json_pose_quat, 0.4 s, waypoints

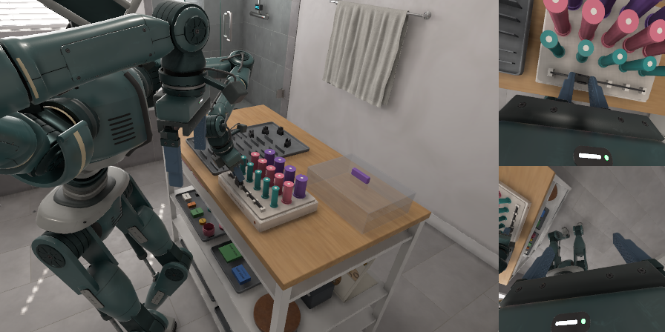R 349 -227 379, 0 0 -100, 0 -100 0, 110. L 358 172 88, 32 28 -91, 65 -76 -1, 26. Base. Camera 518 -667 662, -12 84 -53, 98 18 5
{"right": {"position": [0.349, -0.227, 0.379], "rotation": [0.000, -1.000, 0.000, 0.000], "gripper": 0.110}, "left": {"position": [0.358, 0.172, 0.088], "rotation": [0.077, -0.917, -0.335, -0.201], "gripper": 0.026}, "base": [0.000, 0.000, 0.000]}

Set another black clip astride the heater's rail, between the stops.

{"left": {"position": [0.361, 0.184, 0.130], "rotation": [0.077, -0.916, -0.337, -0.201]}}
